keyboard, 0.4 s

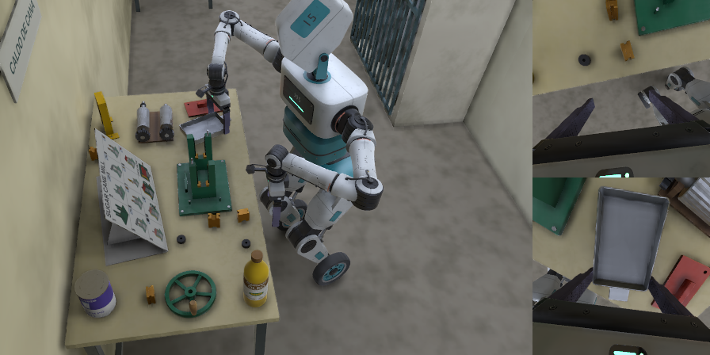R -149 1390 1595, 0 100 0, -55 0 83, 119. L 78 1355 1104, 0 100 0, -10 0 99, 128. Base. Camera 2251, 3 73 68, 100 -4 0

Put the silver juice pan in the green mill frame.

R> d3 r75 s23 e2 x5
